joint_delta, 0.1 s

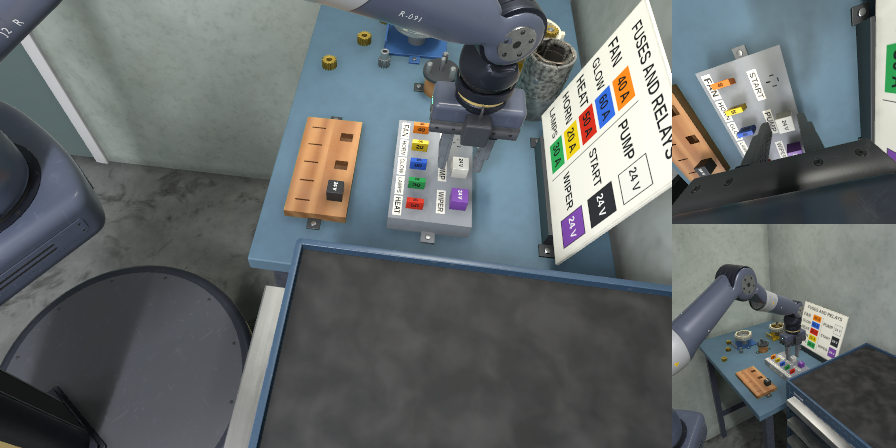R joints 39 71 44 0 65 108, 548 -392 56, 0 1 -100, 54 -84 -1, 39. Torso joints 494. Base. Camera 86 -571 605, 40 37 -84, 66 -75 -1

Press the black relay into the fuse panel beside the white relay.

R500460562499480437500
